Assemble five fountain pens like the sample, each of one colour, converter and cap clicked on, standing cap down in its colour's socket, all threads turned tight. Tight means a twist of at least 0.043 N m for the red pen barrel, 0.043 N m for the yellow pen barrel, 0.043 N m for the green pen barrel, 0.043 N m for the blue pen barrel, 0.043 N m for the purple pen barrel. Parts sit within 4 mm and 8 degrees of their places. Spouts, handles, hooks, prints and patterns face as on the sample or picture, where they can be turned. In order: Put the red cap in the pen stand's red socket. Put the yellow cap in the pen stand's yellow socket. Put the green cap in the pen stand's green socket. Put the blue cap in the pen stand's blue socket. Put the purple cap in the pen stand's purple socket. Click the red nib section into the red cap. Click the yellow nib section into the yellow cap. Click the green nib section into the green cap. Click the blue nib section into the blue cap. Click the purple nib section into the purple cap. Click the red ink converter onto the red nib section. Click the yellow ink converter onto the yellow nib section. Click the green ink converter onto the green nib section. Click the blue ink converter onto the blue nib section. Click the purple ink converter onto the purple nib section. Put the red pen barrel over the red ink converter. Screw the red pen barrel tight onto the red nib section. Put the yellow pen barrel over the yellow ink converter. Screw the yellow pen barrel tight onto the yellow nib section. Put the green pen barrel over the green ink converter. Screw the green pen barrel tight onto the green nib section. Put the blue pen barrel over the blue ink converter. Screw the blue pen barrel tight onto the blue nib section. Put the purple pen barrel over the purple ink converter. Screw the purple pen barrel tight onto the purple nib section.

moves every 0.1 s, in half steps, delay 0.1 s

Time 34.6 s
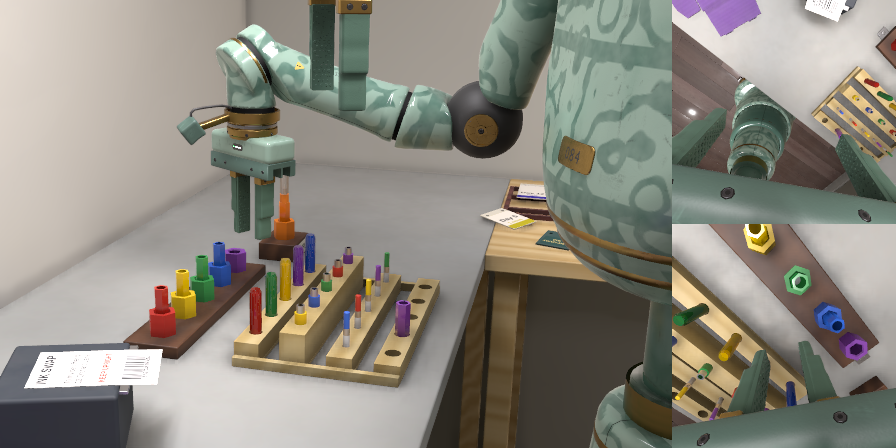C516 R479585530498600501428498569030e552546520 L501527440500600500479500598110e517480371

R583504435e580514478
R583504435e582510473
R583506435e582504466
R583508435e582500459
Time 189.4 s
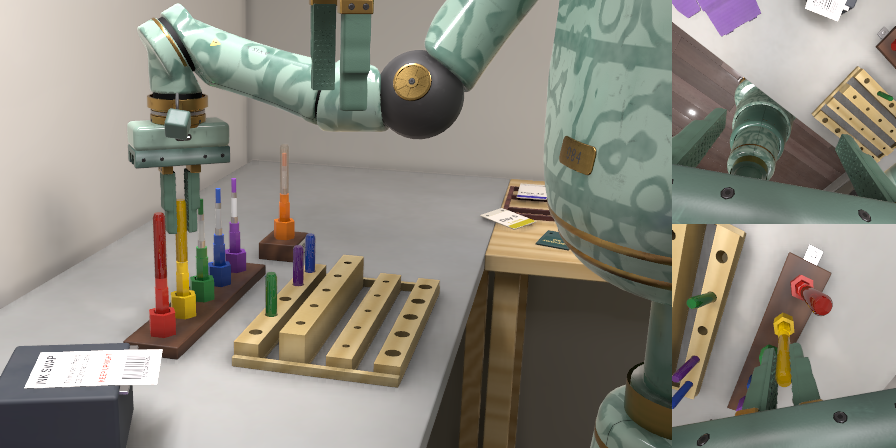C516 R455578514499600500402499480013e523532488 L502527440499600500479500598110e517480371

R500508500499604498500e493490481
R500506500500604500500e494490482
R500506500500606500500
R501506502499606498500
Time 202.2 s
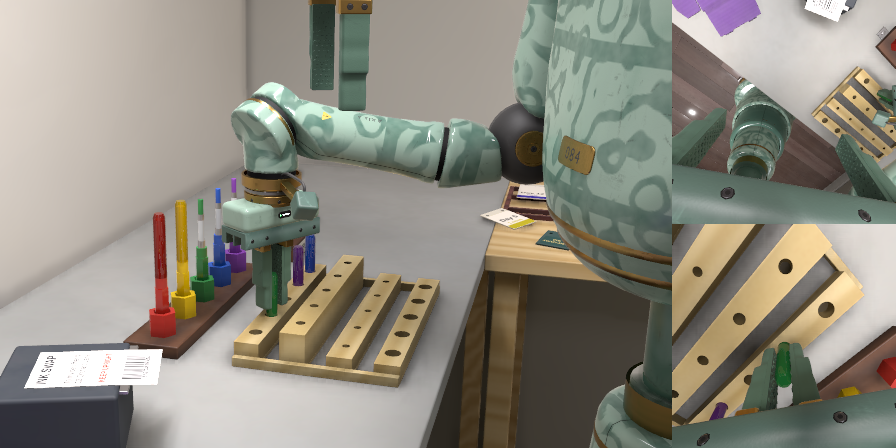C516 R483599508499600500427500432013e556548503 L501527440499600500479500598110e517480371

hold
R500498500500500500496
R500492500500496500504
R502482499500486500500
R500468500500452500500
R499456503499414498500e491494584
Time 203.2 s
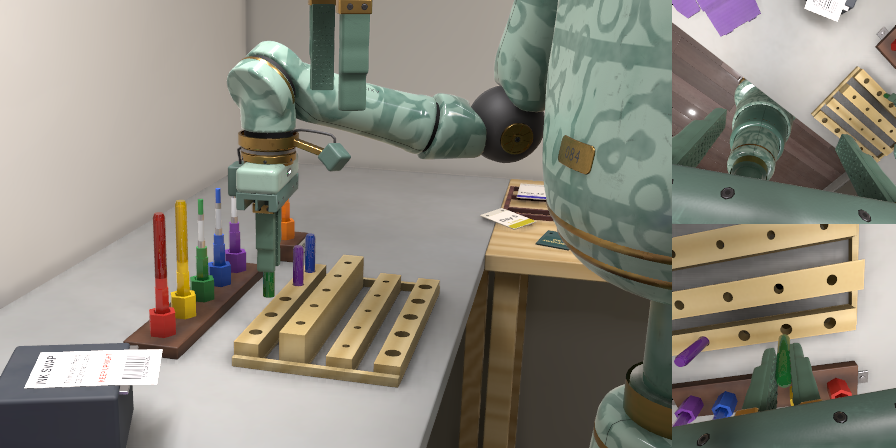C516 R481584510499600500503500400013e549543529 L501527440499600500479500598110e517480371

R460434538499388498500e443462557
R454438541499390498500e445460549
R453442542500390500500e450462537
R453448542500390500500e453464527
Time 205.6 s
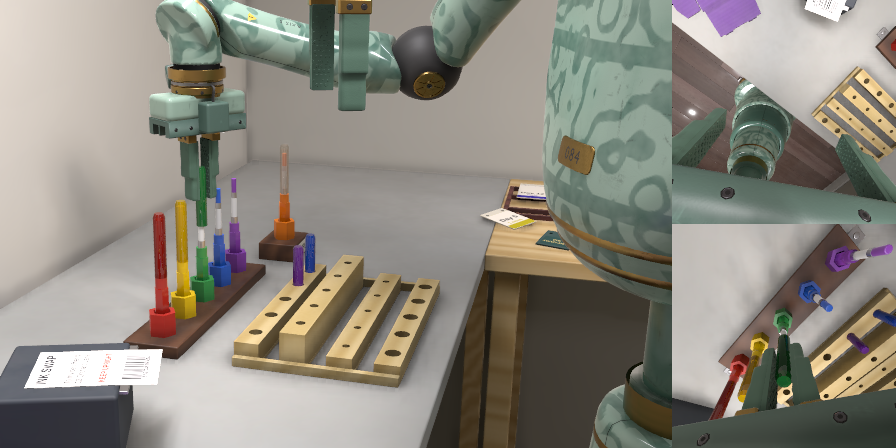C516 R459573528500600500575500566013e530531539 L501527440499600500479500598110e517480371

R500516500
R502510499
R502508499
R500506500
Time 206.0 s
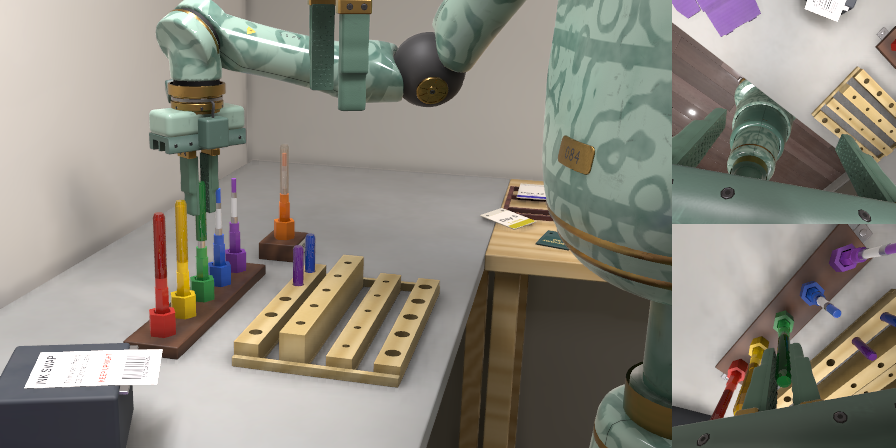C516 R459576528500600500575500566013e531532538 L501527440499600500479500598110e517480371

hold
R502506499
hold
hold
R499506503
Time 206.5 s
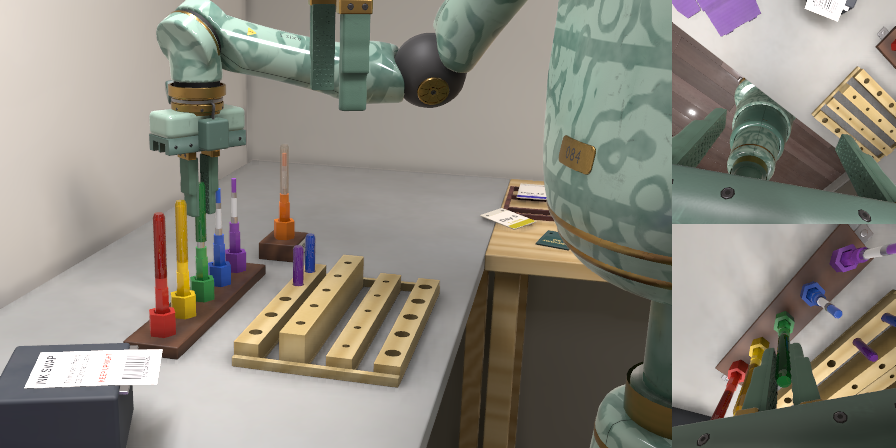C516 R459577528499600500575500566013e531532538 L501527440499600500479500598110e517480371

R496506505
R497506499
R499506494
R505500492498500501500
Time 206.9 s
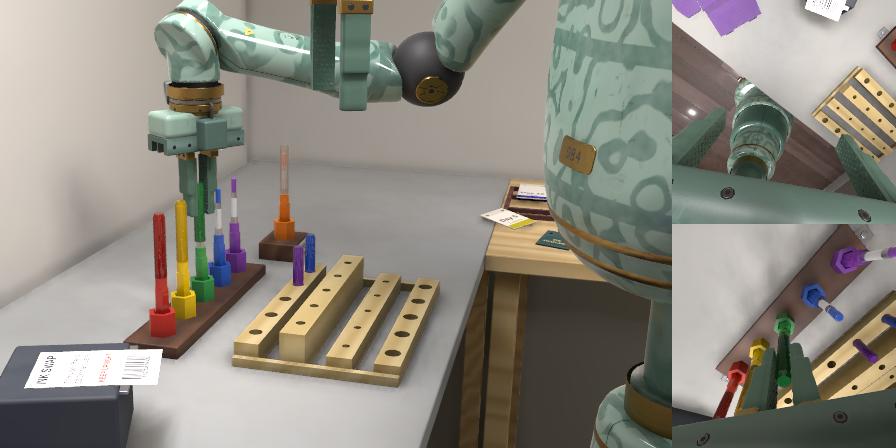C516 R459577528500600500575500566013e530532537 L501527440499600500479500598110e517480371

R511496496
R510498501
R505500509
R496500509
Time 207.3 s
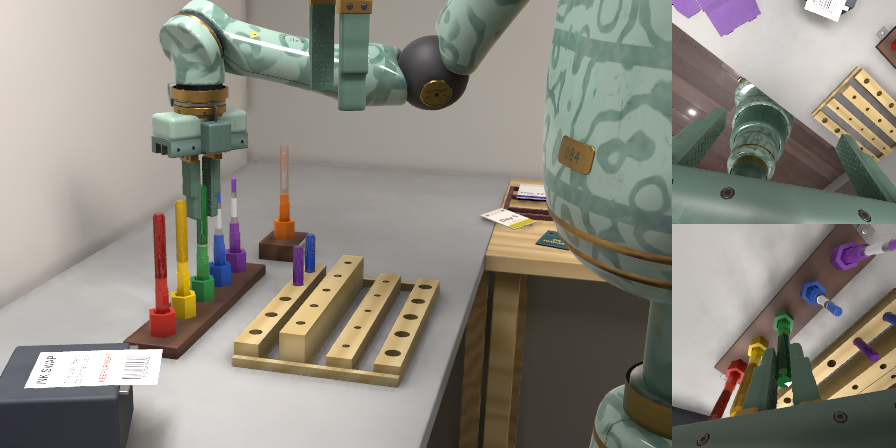C516 R460577528499600499575501566013e532533537 L501527440499600500479500598110e517480371

R491498505
R496498500
R501498497
hold
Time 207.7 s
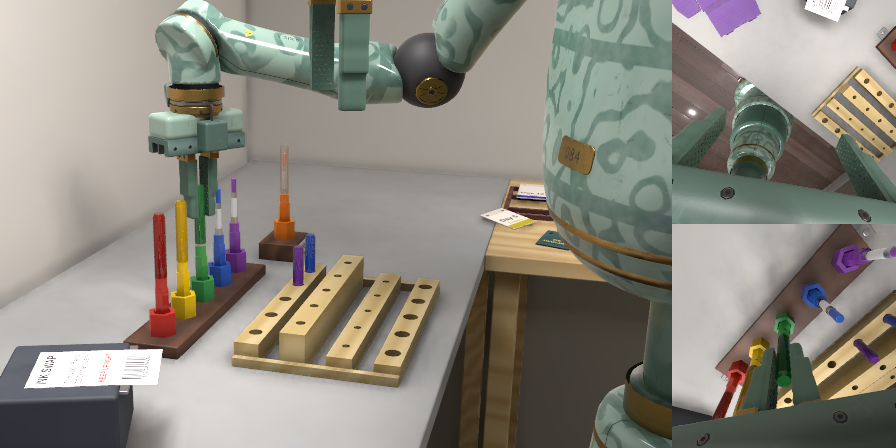C516 R459578528500600499575501566013e531532537 L501527440499600500479500598110e517480371

hold
R502500499
hold
R502498499
R502498499500502500500
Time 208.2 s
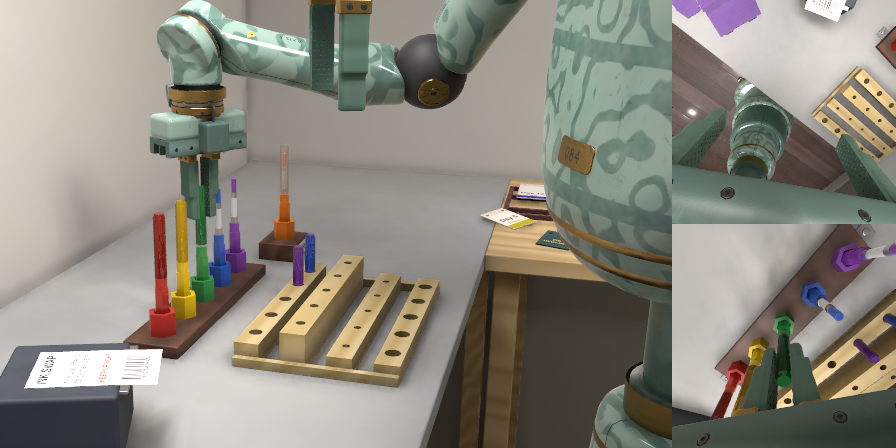C516 R459578528500600499575501566013e531533537 L501527440500600500479500598110e517480371

R500504500500516500500
R500510500500534500500
R502508499500566500500
R502506499502594499500
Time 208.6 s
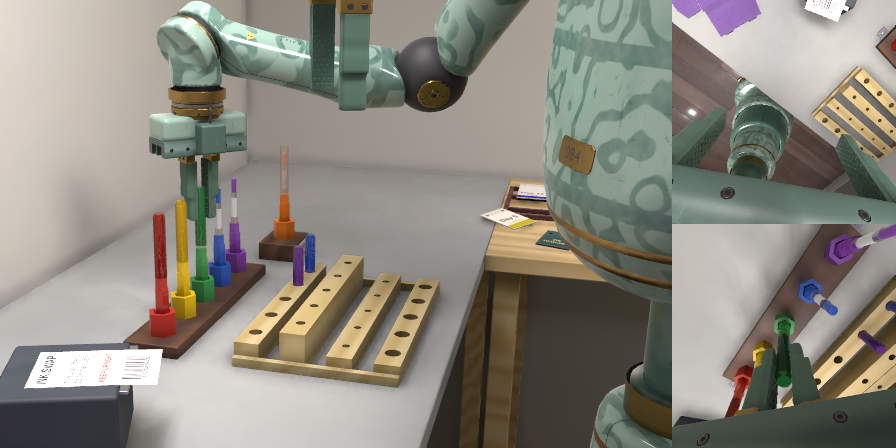C516 R459578528499600499586501551013e531533536 L501527440499600500479500598110e517480371

R500506500501606497500e497522439
R500506500499610498500
R502506499500610500500
R502506499502610499500
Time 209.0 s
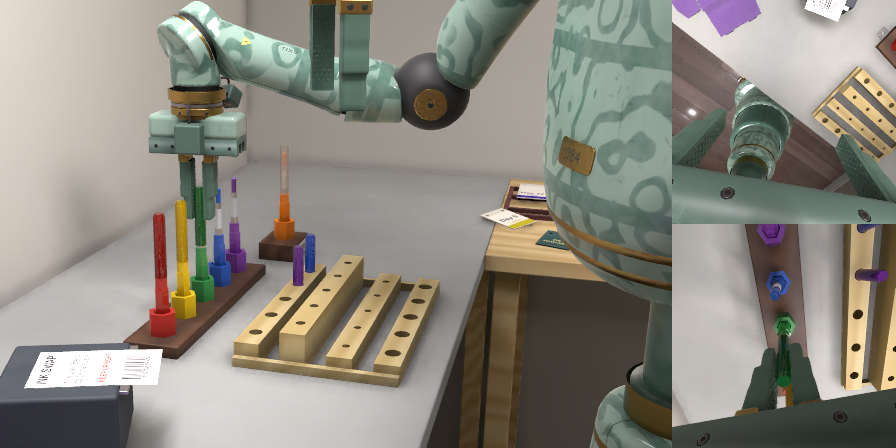C516 R459578528499600499594500466013e530538523 L501527440499600500479500598110e517480371

R502506499502610499500
R502506499501610497500
R503506501499610498500
R503506501500610500500
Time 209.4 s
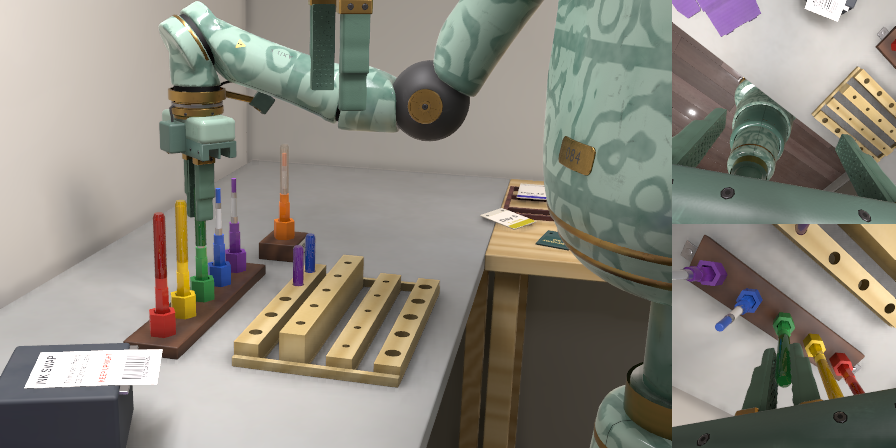C516 R459578528499600499541499409013e528538512 L501527440499600500479500598110e517480371

R502506499502610499500
R502506499501610497500
R502506499501612497500
R502506499501610497500e487488466
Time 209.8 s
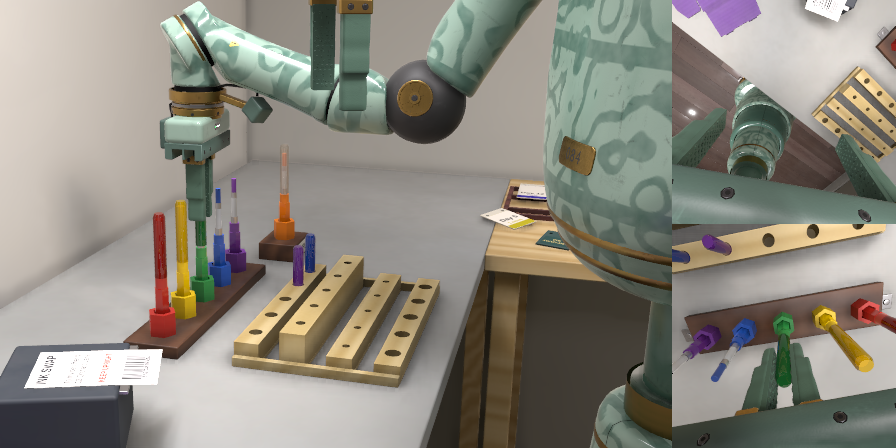C516 R459578529499600499471499404013e526537504 L501527440499600500479500598110e517480371

R502506499501610497500
R503506501499610498500
R502506499499610498500
R502506499501610497500e493494483
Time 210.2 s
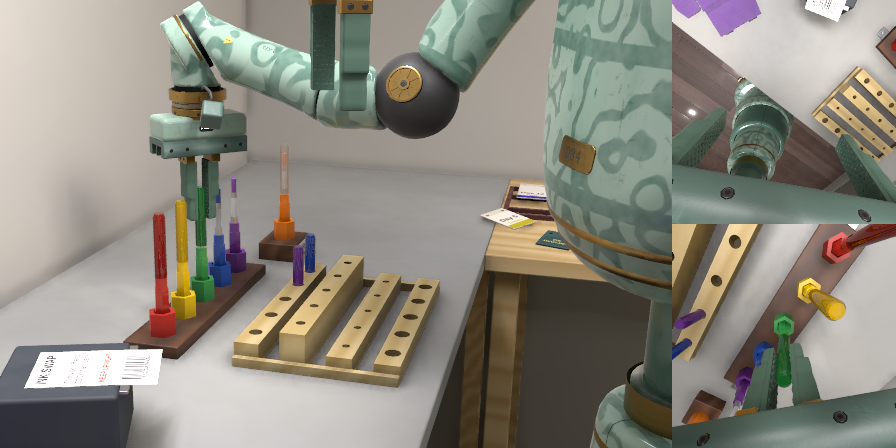C516 R459578529499600499411499455013e523534496 L501527440499600500479500598110e517480371

R502506499501610497500
R502506499499612498500
R502506499499612498500
R502506499499610498500e494490485
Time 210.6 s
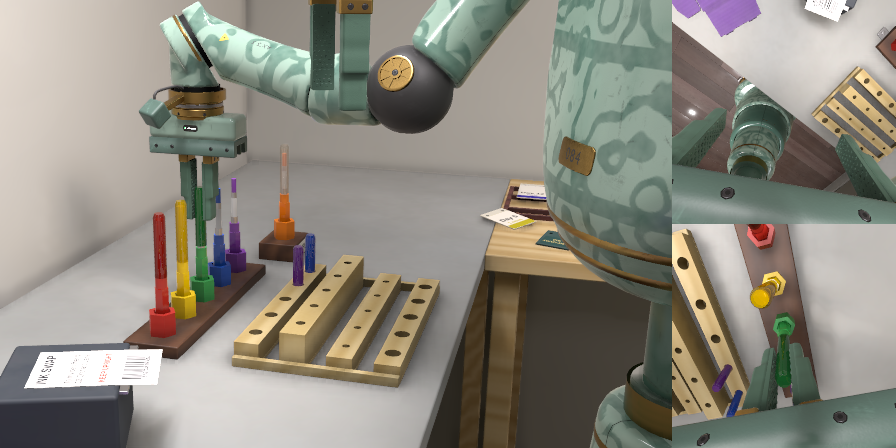C516 R459578529499600499406500534013e521532492 L501527440499600500479500598110e517480371

R502506499502610499500
R502506499501610497500
R502504499499610498500
R500504500499610498500
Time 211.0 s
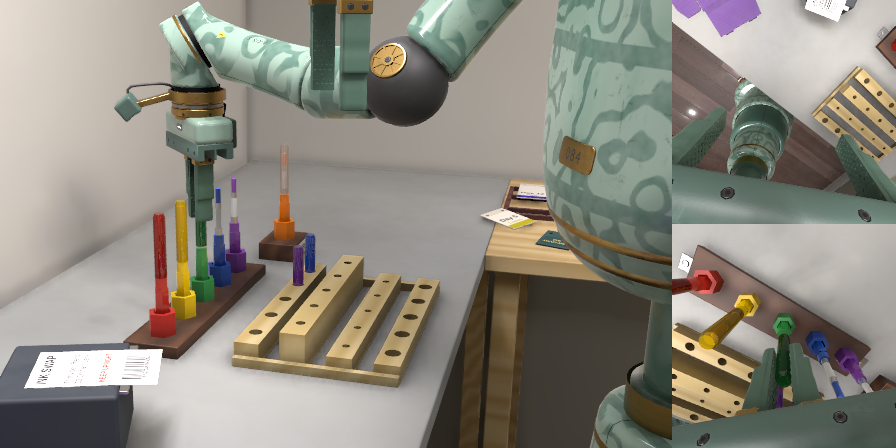C516 R459578528500600500460500592013e519530488 L501527440499600500479500598110e517480371

R500504500500610500500
R502504499500608500500
R502504499500594500500e500498496
R500504500499576498500
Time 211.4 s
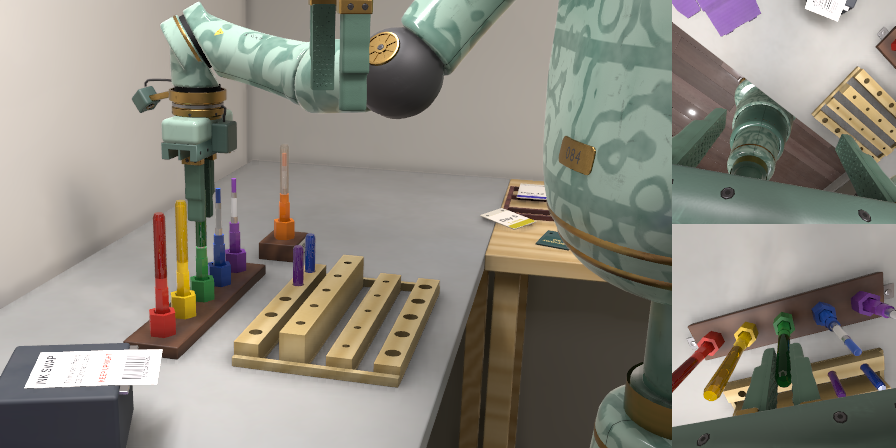C516 R459578528499600500544501590013e518527485 L501527440499600500479500598110e517480371

R500504500499544498500
R502504499500516500500
R502504499500504500500
hold
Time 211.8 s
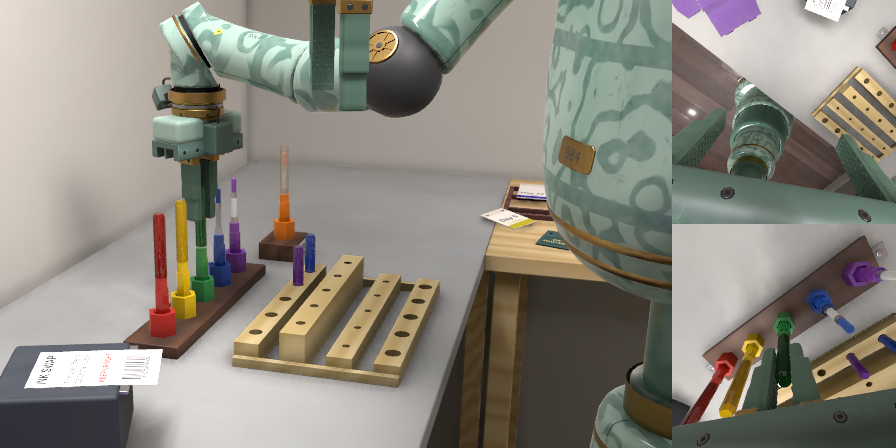C516 R459578528499600500560501580013e517527485 L501527440499600500479500598110e517480371

R500504500499500498510
R502504499500500500509
hold
hold
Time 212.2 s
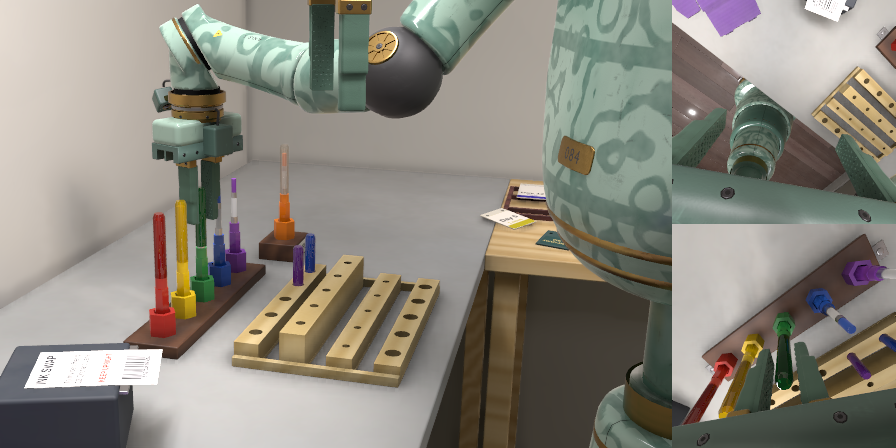C516 R459579528500600500561501579022e517527485 L501527440500600500479500598110e517480371

R500498500500496500500
R498496501500484500500
R498492501500466500500
R501494502500436500500
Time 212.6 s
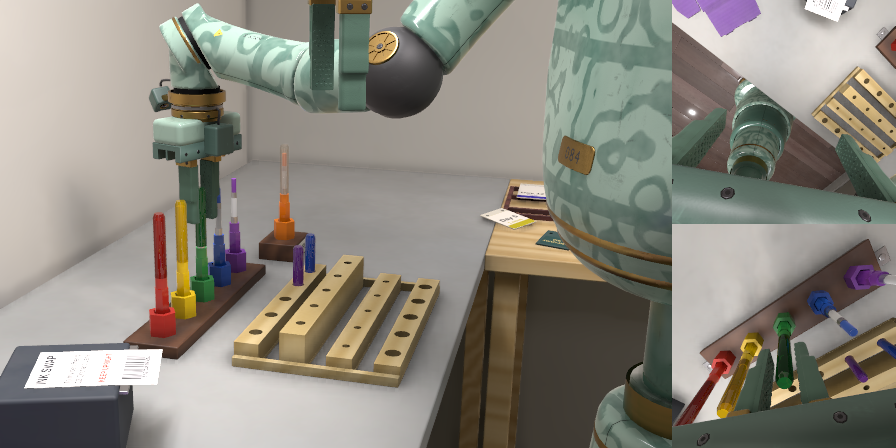C516 R459578528500600500550500586022e517527485 L501527440499600500479500598110e517480371

R503496501498408501500
R502498499498396501500
R500500500500392500500
R500500500500392500500e509512516
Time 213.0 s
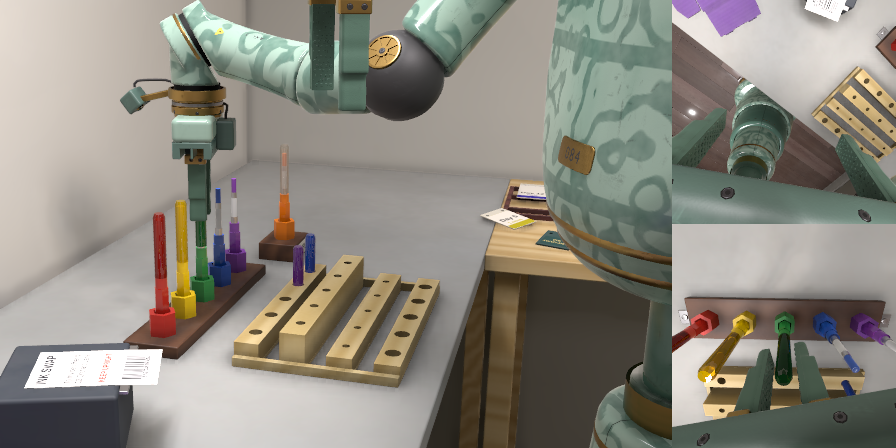C516 R459578528500600499480500598022e518528487 L501527440499600500479500598110e517480371

R500500500498392501500
R502500499498392501500
R502500499500394500500
R502498499500394500500
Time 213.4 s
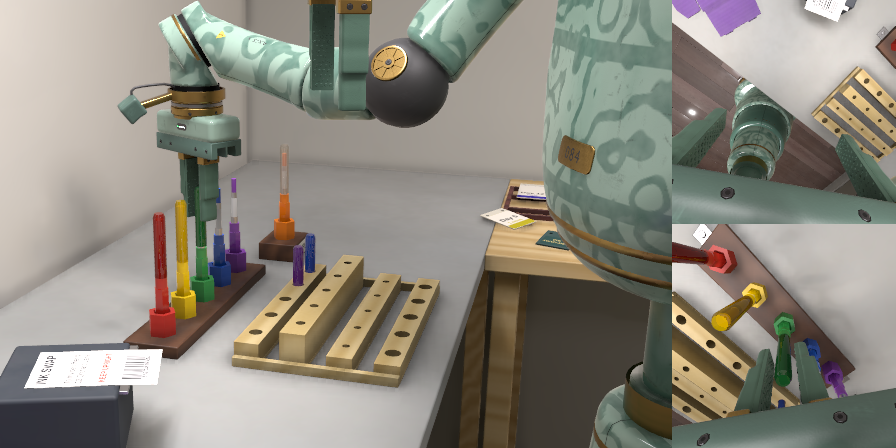C516 R459578528500600499416500554022e520531490 L501527440499600500479500598110e517480371

R500498500498392501500e511514519
R501500502498392501500
R503500501498394501500
R502500499499394503500e514514524
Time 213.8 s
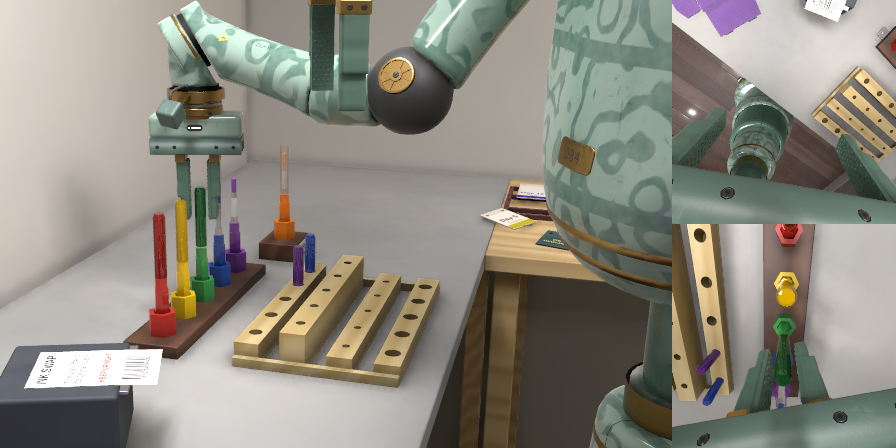C516 R459578528500600499401500488022e521533493 L501527440499600500479500598110e517480371

R502498499499392503500
R503498501498392501500
R501500502498394501500
R501500502500394500500
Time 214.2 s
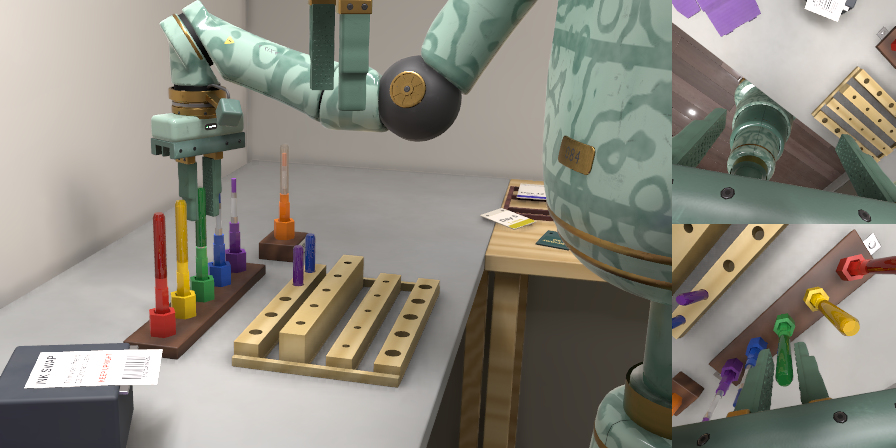C516 R459578528500600499447499415022e525536500 L501527440499600500479500598110e517480371

R500498500500394500500e515512542
R500500500498392501500
R501500502498392501500
R501500502498394501500
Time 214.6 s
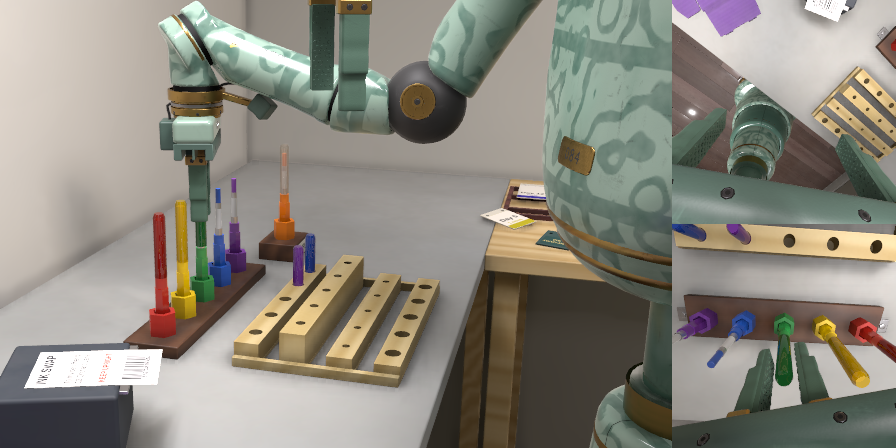C516 R459578528500600500524500403022e528538509 L501527440500600500479500598110e517480371

R503498501498394501500
R502498499498394501500
R500500500498394501500
R498500501498394501500
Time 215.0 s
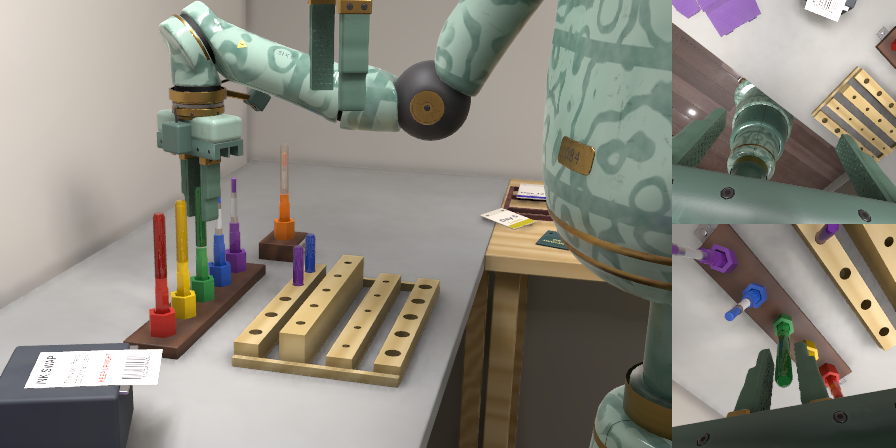C516 R459578528500600500586500449022e530538519 L501527440499600500479500598110e517480371

R500498500498396501500
R500498500498408501500
R500498500498428501500
R502500499500458500500
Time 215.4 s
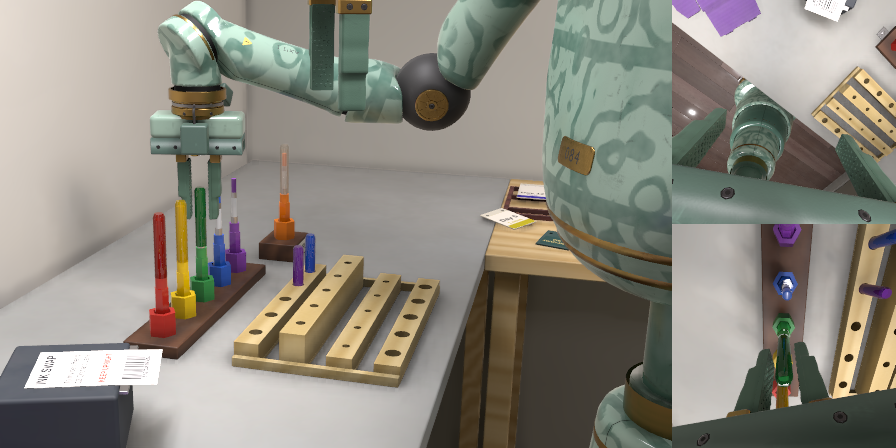C516 R459578528499600499599501514022e531537527 L501527440499600500479500598110e517480371

R502500499
hold
hold
R500498500500500500487
hold
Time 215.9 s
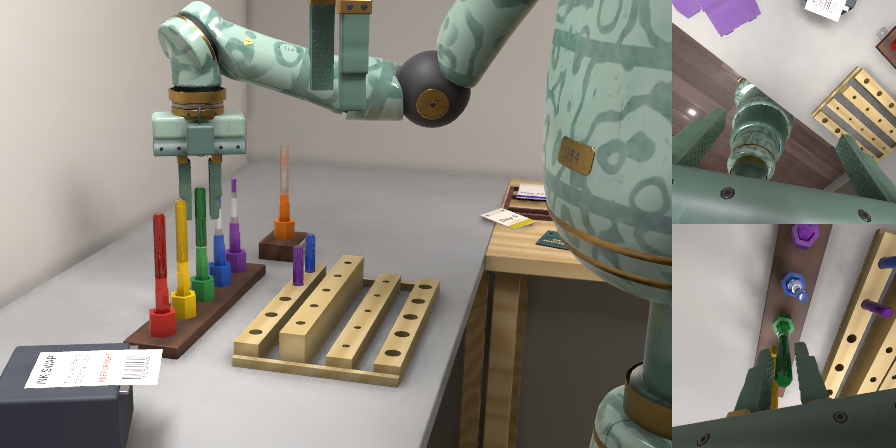C516 R459578528500600500598500520022e531537528 L501527440499600500479500598110e517480371

hold
hold
R501500502500510500500
R503500501500524500496
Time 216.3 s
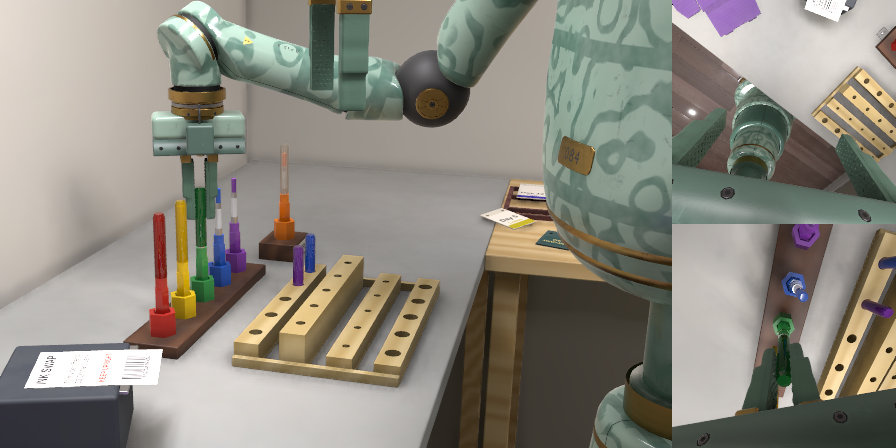C516 R459578528500600500598500521013e531537528 L501527440499600500479500598110e517480371

R502500499500550500500
R502500499500580500500
R502500499499600498500e495506464
R502502499499606498500
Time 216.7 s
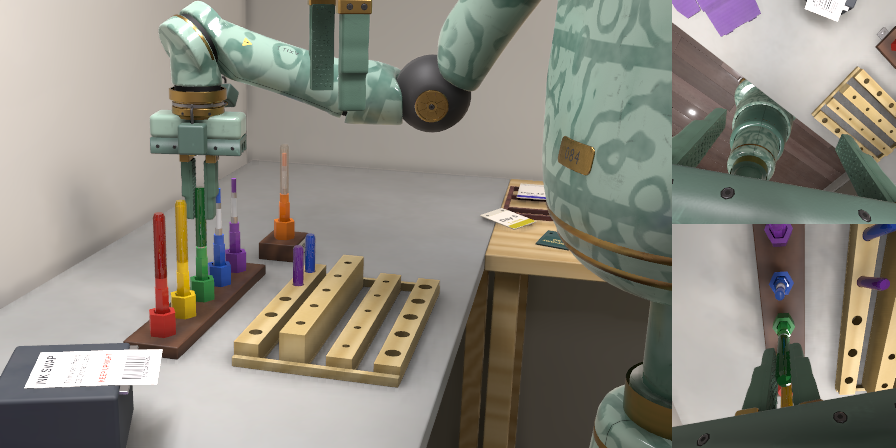C516 R459578528499600499597501475013e530538521 L501527440499600500479500598110e517480371

R502502499502606499500
R502504499502606499500
R502504499501606497500
R502504499501606497500
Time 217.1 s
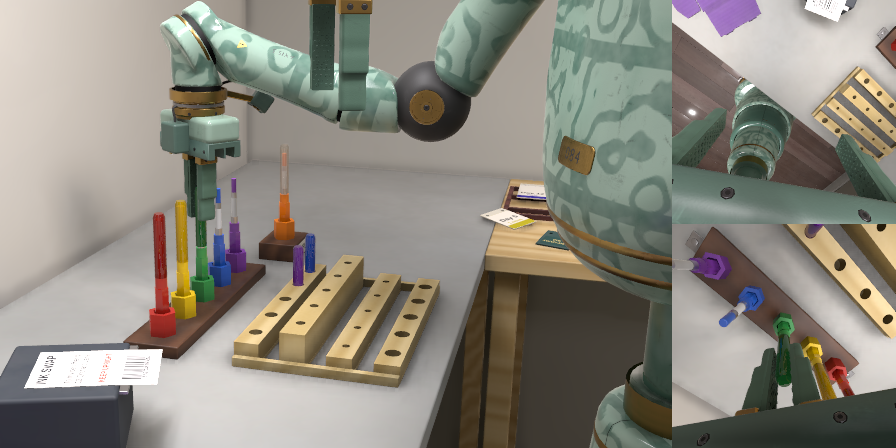C516 R459578528499600499550500413013e528538511 L501527440499600500479500598110e517480371

R502506499502606499500
R502506499500606500500
R502506499499606498500e488490463
R500506500501608497500
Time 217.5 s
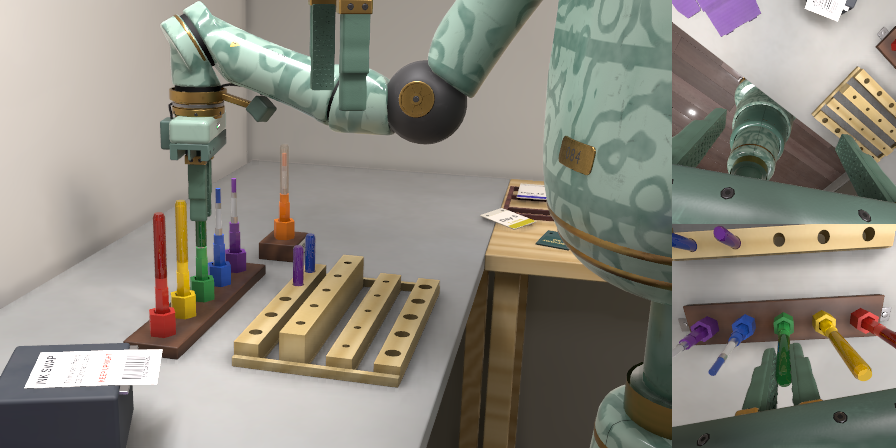C516 R459578528499600499483499401013e526537503 L501527440499600500479500598110e517480371

R500506500501608497500
R502506499499606498500
R502506499500606500500
R500506500501606497500e491490480
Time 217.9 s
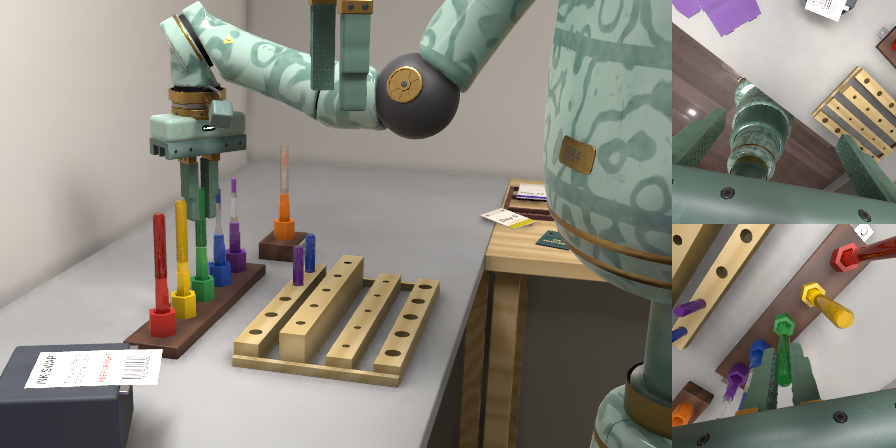C516 R459578528499600499418499443013e523534496 L501527440499600500479500598110e517480371

R500506500499606498500
R500506500499606498500
R500506500499608498500
R500506500499608498500
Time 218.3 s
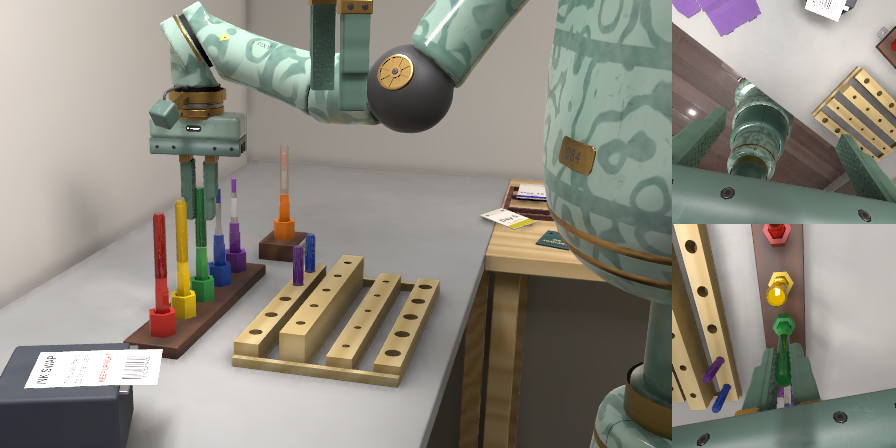C516 R459578528499600499402499519013e521532491 L501527440499600500479500598110e517480371

R500506500499606498500
R500506500502606499500
R500506500502608499500
R501506502499608498500e497496495
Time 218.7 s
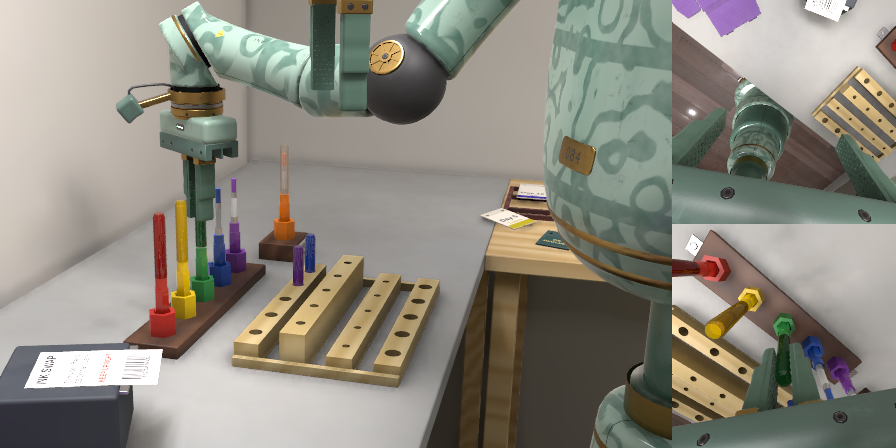C516 R459578528499600500453500588013e518528487 L501527440499600500479500598110e517480371

R501506502499606498500
R501506502500606500500
R502506499500598500500
R502506499499584498500
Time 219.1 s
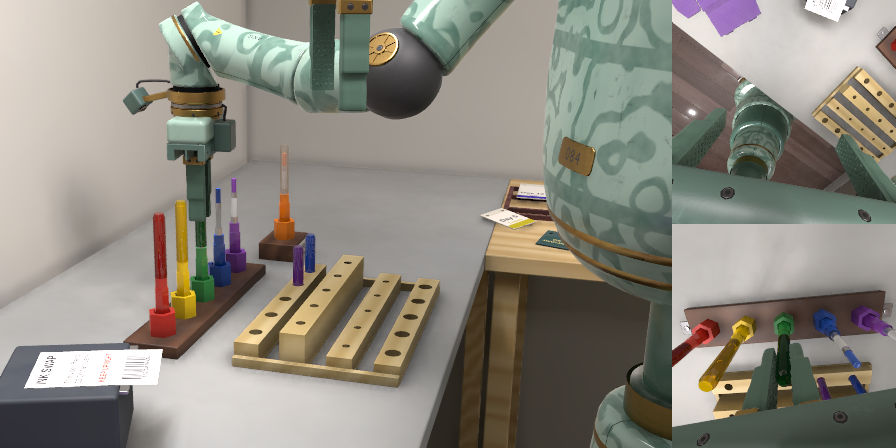C516 R459578529499600500530501595013e517527485 L501527440499600500479500598110e517480371

R500506500499558498500
R500506500499526498500
R502506499500506500500
hold
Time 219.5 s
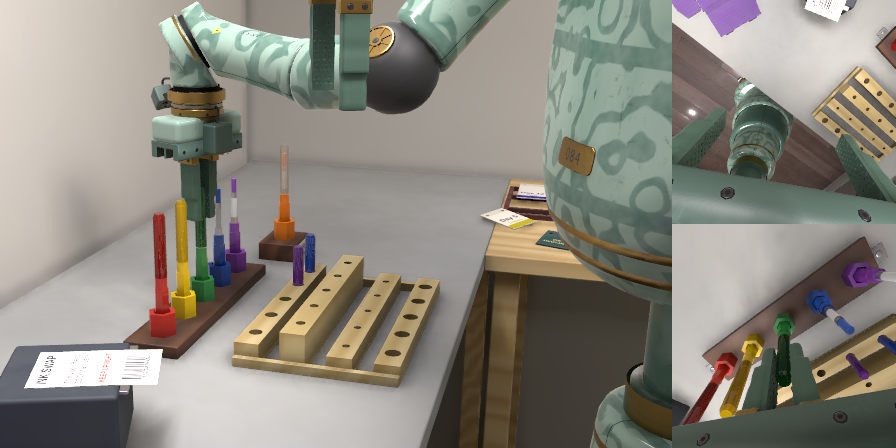C516 R459578529500600500561500580013e516526484 L501527440499600500479500598110e517480371

hold
hold
R500506500499498498510
R500506500499498498509
hold
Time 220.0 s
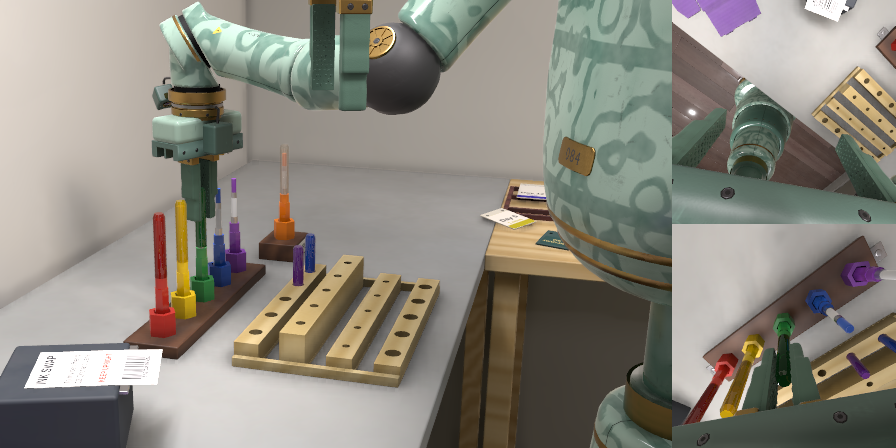C516 R459579528500600500561500579023e517526484 L501527440499600500479500598110e517480371

hold
R500496500498492501500
R500492500498476501500
R501490502500450500500
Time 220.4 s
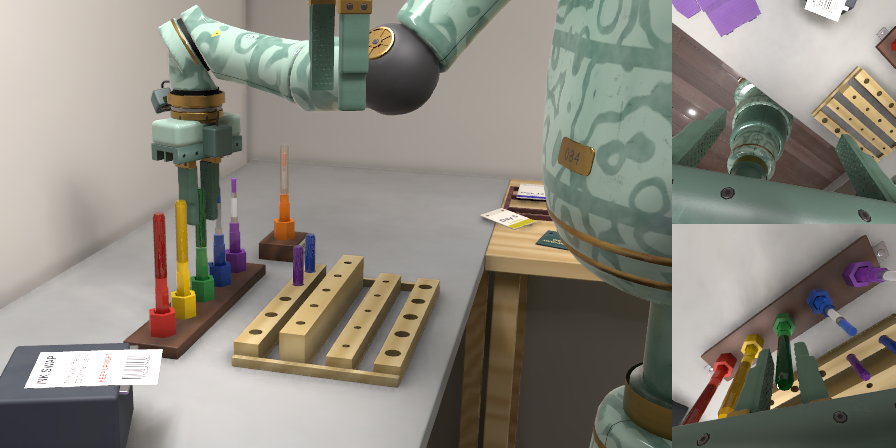C516 R459579528500600499557501582022e516526485 L501527440499600500479500598110e517480371

R501494502501420502500
R500498500501400502500e509510511
R502500499500394500500
R502500499498394501500
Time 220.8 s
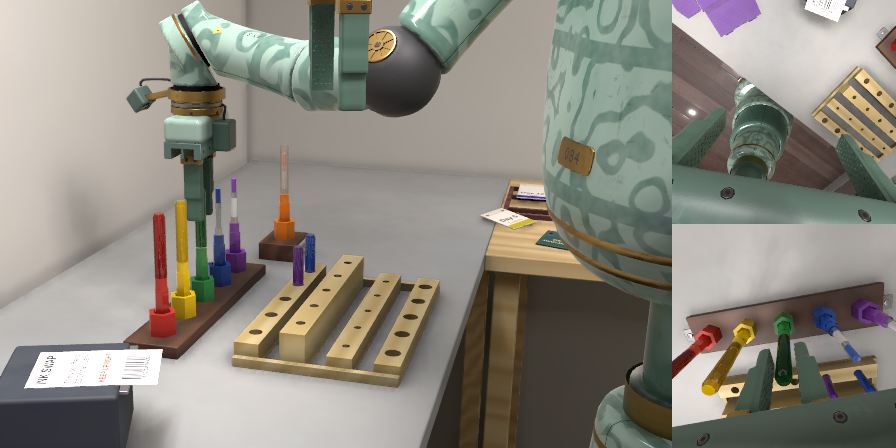C516 R459578529499600500509500600022e517527486 L501527440500600500479500598110e517480371

R500500500498392501500
R500500500500392500500
R502500499500392500500
R502498499498394501500e511514515
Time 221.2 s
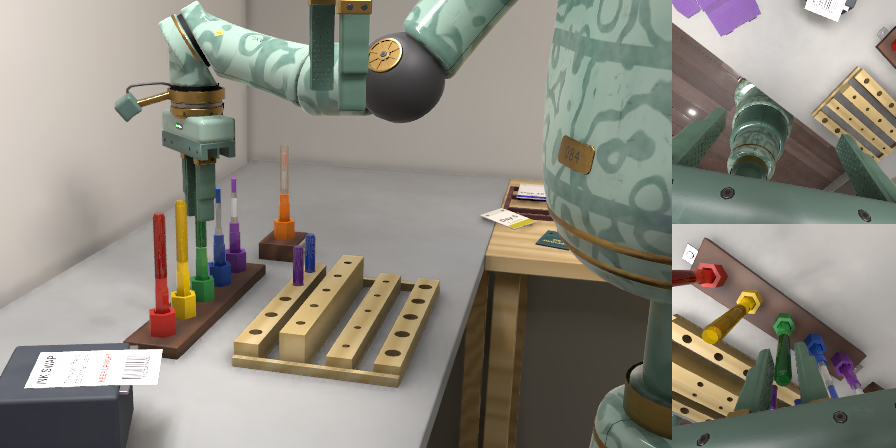C516 R459578528500600499436500576022e519529488 L501527440500600500479500598110e517480371

R503498501498394501500
R503500501498392501500
R500500500499392503500
R502500499501394502500
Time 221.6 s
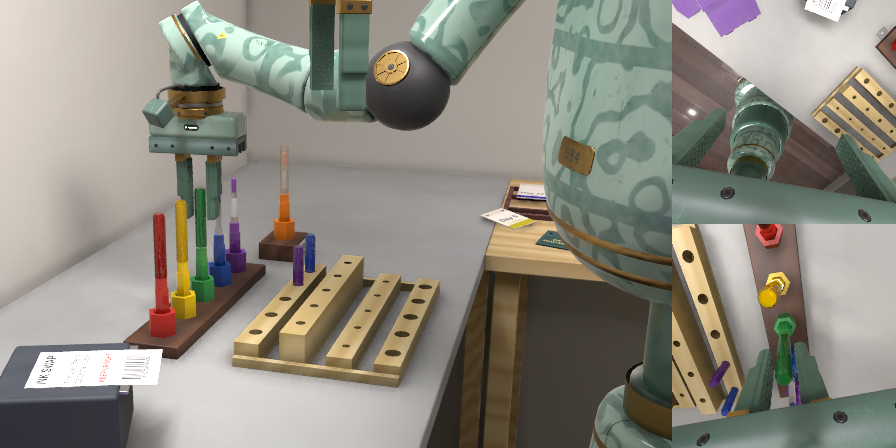C516 R459578528500600499400500498022e521532492 L501527440499600500479500598110e517480371

R502498499500394500500e513514522
R503498501498392501500
R501500502498392501500
R500500500498394501500
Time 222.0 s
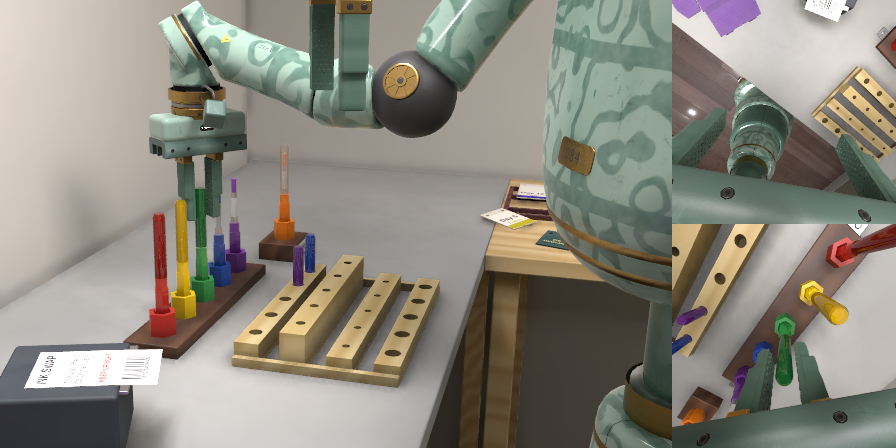C516 R459578528500600499432499427022e523535496 L501527440499600500479500598110e517480371

R500498500498394501500
R503498501498392501500e516514539
R501500502499392503500
R501500502499394503500
